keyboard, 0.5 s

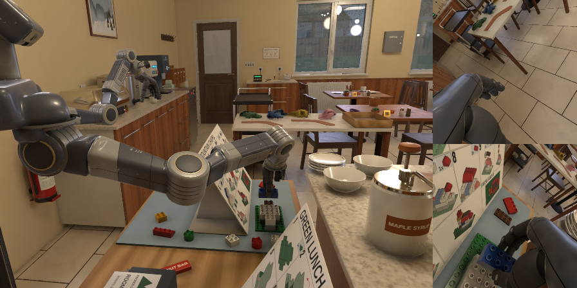R 162 432 884, -1 100 1, 12 -1 99, 26, tips 15 27 124, 24 67 125, 6 67 125, -10 43 56, -22 42 51. L -337 191 1472, 0 100 0, -55 0 -83, 96, tips 15 12 123, 21 -106 124, 4 -106 125, -13 -107 122, -28 -104 102. Base. Camera 548, -1 29 96, 100 3 0

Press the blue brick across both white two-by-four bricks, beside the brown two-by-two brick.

R> d5 f27 s2 k1 x15
